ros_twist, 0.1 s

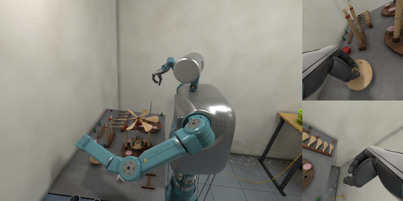R 270 -521 325, 0 0 -100, 90 -43 0, 6, tips 13 17 124, 20 36 109, 5 38 107. L 565 82 56, -20 -8 -98, -48 88 2, 8, tips 15 -33 124, 21 -57 125, 4 -56 124. Base. Camera 241 756 784, 4 -90 -44, -99 -8 7

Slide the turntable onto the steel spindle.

right_twist: {linear: {x: 0.000, y: 0.000, z: 0.000}, angular: {x: 0.00, y: 0.00, z: 0.00}}
right_gripper: {position: 0.006}
right_thumb: {thumb_x: 0.000, thumb_y: 0.000, thumb_z: 0.000}
right_index: {index_x: 0.000, index_y: 0.000, index_z: 0.000}
right_middle: {middle_x: 0.000, middle_y: 0.000, middle_z: 0.000}
left_twist: {linear: {x: -0.010, y: -0.005, z: 0.209}, angular: {x: 0.11, y: 0.10, z: 0.34}}
left_gripper: {position: 0.000}
left_thumb: {thumb_x: 0.000, thumb_y: 0.000, thumb_z: 0.000}
left_index: {index_x: 0.004, index_y: 0.009, index_z: -0.008}
left_middle: {middle_x: 0.000, middle_y: 0.000, middle_z: 0.000}
cmd_vel: {linear: {x: 0.000, y: 0.000}, angular: {z: 0.00}}
